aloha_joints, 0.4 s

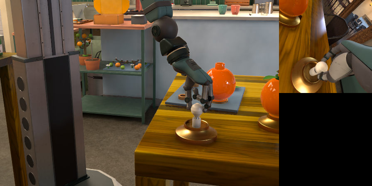R joints 1 91 63 -11 0, 701 0 90, 0 0 -100, 100 -2 0, 16, tips 10 25 125, 21 67 126, 6 45 69. Torso joints 932. Camera 1203 -741 409, -67 68 -30, 71 70 -1
[0.023, 1.589, 1.103, -0.200, -0.004, 0.17, 0.010, 0.025, 0.125, 0.021, 0.067, 0.126, 0.006, 0.045, 0.069, 0.932]

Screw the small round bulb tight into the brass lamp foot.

[0.023, 1.589, 1.103, -0.199, -0.004, 0.19, 0.017, 0.021, 0.124, 0.014, 0.071, 0.125, 0.006, 0.045, 0.069, 0.931]
